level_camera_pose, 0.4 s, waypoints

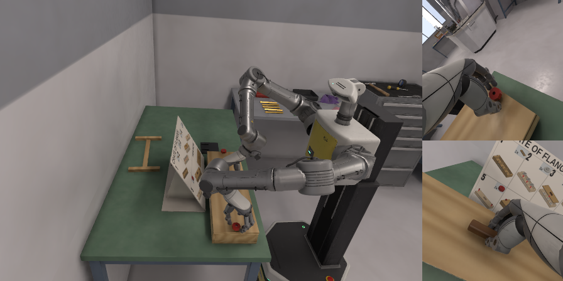R 136 784 972, 0 99 -14, -100 -1 -5, 16, tips 16 33 134, 24 65 135, 6 66 135, -11 66 130. L 151 779 701, 0 100 0, -90 0 44, 39, tips 14 -23 134, 26 -78 135, 6 -78 135, -11 -43 71. Base. Camera 866, 4 51 86, 100 -7 0
R534696493500599486400499495016t500500500i500500500m500500500r500500500 L538695425500600500410500544039t500500500i500500500m500500500r500500500 B500500500

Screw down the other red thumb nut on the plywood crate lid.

R534697493501599486400500495001t494535485i497479491m500489496r500495498 L538695425500600500400500496039i500501500
